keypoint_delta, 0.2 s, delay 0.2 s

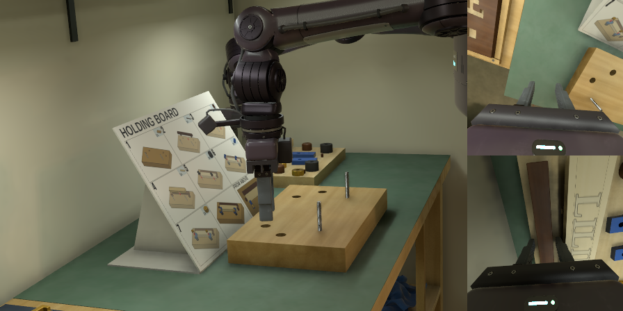R 1 466 2063, 0 100 1, 93 0 -37, 42. L 30 368 1205, 0 100 0, 10 0 100, 42. Base. Camera 514, -1 22 97, 100 6 0

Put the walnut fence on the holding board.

R500500500540500483462499514 L500500500499500500499500500 B500500500
